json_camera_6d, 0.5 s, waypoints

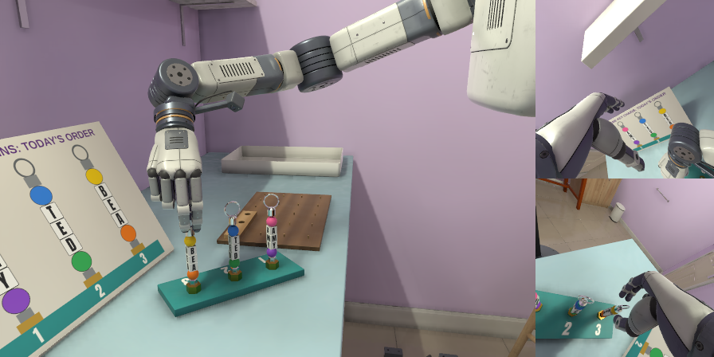R -120 61 641, 1 97 25, 19 25 -95, 33, tips 15 22 124, 23 70 126, 6 71 125, -10 40 66, -22 39 59. L -217 -290 587, 2 97 26, 98 4 -21, 96, tips 15 12 123, 21 -106 124, 4 -106 125, -13 -107 122, -28 -104 102. Camera 364, -2 -97 -26
{"right": {"position": [-0.120, 0.061, 0.641], "rotation": [0.981, -0.063, 0.182, 0.192, 0.247, -0.950], "gripper": 0.033, "thumb": [0.015, 0.022, 0.124], "index": [0.023, 0.070, 0.126], "middle": [0.006, 0.071, 0.125], "ring": [-0.010, 0.040, 0.066], "little": [-0.022, 0.039, 0.059]}, "left": {"position": [-0.217, -0.290, 0.587], "rotation": [0.208, -0.257, 0.944, 0.978, 0.036, -0.206], "gripper": 0.096, "thumb": [0.015, 0.012, 0.123], "index": [0.021, -0.106, 0.124], "middle": [0.004, -0.106, 0.125], "ring": [-0.013, -0.107, 0.122], "little": [-0.028, -0.104, 0.102]}}

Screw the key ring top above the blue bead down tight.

{"right": {"position": [-0.080, 0.020, 0.656], "rotation": [0.958, -0.091, 0.274, 0.288, 0.247, -0.925], "gripper": 0.034, "thumb": [0.015, 0.022, 0.124], "index": [0.023, 0.070, 0.126], "middle": [0.006, 0.071, 0.126], "ring": [-0.010, 0.040, 0.066], "little": [-0.021, 0.039, 0.059]}, "left": {"position": [-0.217, -0.289, 0.587], "rotation": [0.208, -0.257, 0.944, 0.978, 0.036, -0.206], "gripper": 0.096, "thumb": [0.015, 0.012, 0.123], "index": [0.021, -0.106, 0.124], "middle": [0.004, -0.106, 0.125], "ring": [-0.013, -0.107, 0.122], "little": [-0.028, -0.104, 0.102]}}
